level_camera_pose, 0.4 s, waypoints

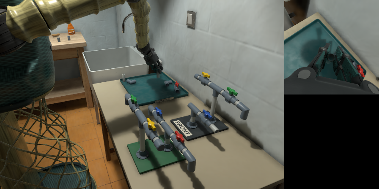R 107 542 1357, 47 83 29, 74 -20 -65, 21. Base. Camera 653, -1 48 88, 100 2 0
R527635589547583529574480435021 B500500500

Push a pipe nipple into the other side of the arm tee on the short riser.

R534635557539592500585464462000
